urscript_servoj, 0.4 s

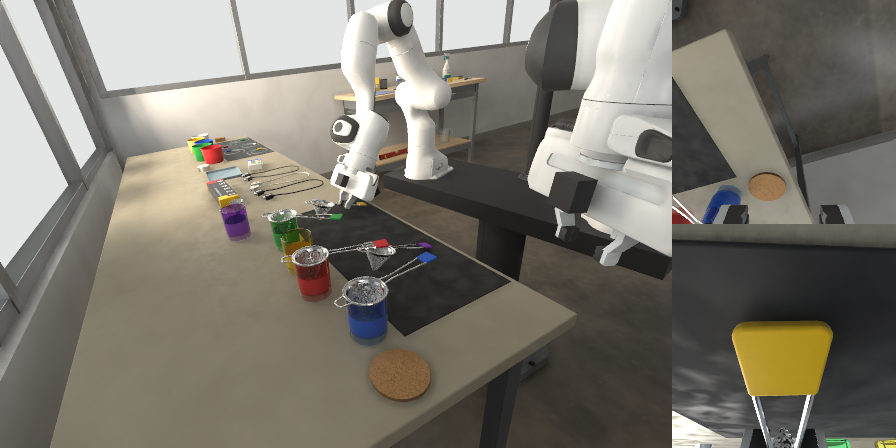R joints -4 26 17 126 -101 15 113, 599 -183 28, 52 -4 -85, 9 100 1, 16. L joints -16 22 5 98 2 55 -39, 720 489 210, 9 -4 -99, 45 89 0, 42. Camera 1139 613 430, -48 -76 -44, -82 57 -10
servoj([-0.0623, 0.4618, 0.3009, 2.2060, -1.7664, 0.2689, 1.9636]) # right
rq_move(205) # right
servoj([-0.2766, 0.3875, 0.0796, 1.7171, 0.0377, 0.9574, -0.6893]) # left
rq_move(120) # left

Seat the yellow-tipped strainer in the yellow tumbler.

servoj([-0.0851, 0.3546, 0.3427, 2.2452, -1.3906, 0.2682, 1.6323]) # right
rq_move(253) # right
